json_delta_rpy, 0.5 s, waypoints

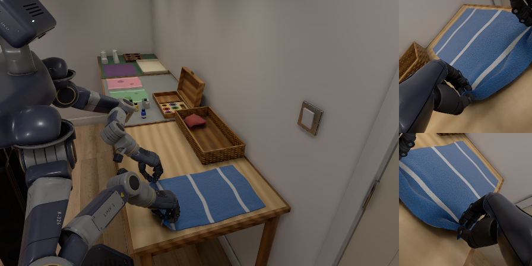R 354 -203 825, 5 2 -100, 97 24 5, 3, tips 17 41 123, 21 59 126, 4 59 125, -12 53 122, -28 55 109. L 353 -6 826, 5 -1 -100, -96 28 -5, 1, tips 17 -43 122, 21 -59 125, 4 -57 124, -13 -54 122, -28 -56 109. Base. Camera 212 -812 1507, 33 80 -50, 93 -36 4

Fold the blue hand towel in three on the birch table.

{"right": {"position": {"x": 30.4, "y": -4.4, "z": 21.6}, "rotation": {"roll": -2.1, "pitch": 7.8, "yaw": -0.2}, "grip": 0.00, "thumb": {"thumb_x": -0.3, "thumb_y": 15.0, "thumb_z": -6.1}, "index": {"index_x": -0.3, "index_y": -10.8, "index_z": -4.0}, "middle": {"middle_x": 1.0, "middle_y": -5.0, "middle_z": -2.0}, "ring": {"ring_x": 0.0, "ring_y": 0.2, "ring_z": 0.0}, "little": {"little_x": 0.2, "little_y": 0.6, "little_z": 0.0}}, "left": {"position": {"x": 32.8, "y": -2.0, "z": 21.7}, "rotation": {"roll": 2.6, "pitch": 7.6, "yaw": 0.2}, "grip": 0.00, "thumb": {"thumb_x": 0.1, "thumb_y": -12.1, "thumb_z": -5.4}, "index": {"index_x": -0.1, "index_y": 10.2, "index_z": -4.1}, "middle": {"middle_x": 0.2, "middle_y": 3.9, "middle_z": -1.8}, "ring": {"ring_x": 0.0, "ring_y": 1.0, "ring_z": 0.0}, "little": {"little_x": 0.0, "little_y": 0.8, "little_z": 0.0}}, "base": {"forward": 0.0, "left": 0.1, "turn_left": 0.0}}
